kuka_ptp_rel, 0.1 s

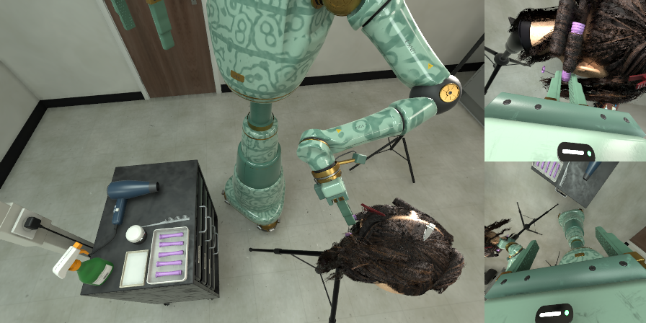R joints 125 3 -102 74 -90 111 -148, 410 29 1543, 0 0 -100, 0 -100 0, 110. L joints -6 61 -30 117 40 -123 29, 296 512 1166, 22 77 -60, 75 26 61, 16. Torso joints 670. Camera 623 451 1744, -41 -39 -83, -64 76 -4

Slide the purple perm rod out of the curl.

L: PTP_REL {A1 -0.19, A2 -0.04, A3 0.28, A4 0.01, A5 -0.21, A6 0.42, A7 0.69}
L: GRIP(11.7)
